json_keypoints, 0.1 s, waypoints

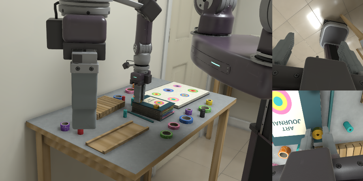R 228 -461 68, 0 1 -100, 64 77 0, 22. L 466 338 361, 0 0 -100, 0 -100 0, 94. Base. Camera 467 727 515, -17 -93 -32, -98 16 6
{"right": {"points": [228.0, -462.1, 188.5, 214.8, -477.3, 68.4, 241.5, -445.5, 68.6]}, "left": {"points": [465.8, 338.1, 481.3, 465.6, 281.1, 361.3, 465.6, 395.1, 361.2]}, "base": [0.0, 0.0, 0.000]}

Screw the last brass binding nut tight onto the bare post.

{"right": {"points": [227.8, -461.9, 187.6, 212.6, -479.7, 67.5, 243.1, -443.1, 67.7]}, "left": {"points": [466.1, 338.4, 481.0, 466.0, 281.3, 361.0, 466.0, 395.3, 360.9]}, "base": [-0.1, -0.2, 0.000]}
